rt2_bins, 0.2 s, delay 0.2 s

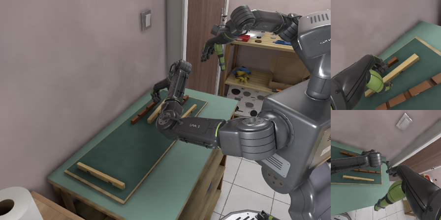R 425 36 300, 0 0 -100, 100 0 0, 96, tips 15 -12 123, 21 106 124, 4 106 125, -13 107 122, -28 104 102. L 629 147 63, -1 1 -100, -88 -47 0, 35, tips 15 -22 124, 21 -72 125, 4 -72 125, -12 -72 122, -28 -74 109. Base. Camera -265 699 703, 70 -44 -56, -54 -84 -1

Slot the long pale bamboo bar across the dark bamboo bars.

0 128 128 128 128 128 128 0 128 128 128 128 128 128 128 128 128 128 128 128 128 128 128 128 128 128 128 128 128 160 128 128 128 128 128 128 128 128 128 128 128 128 128 128 128 128 128 128
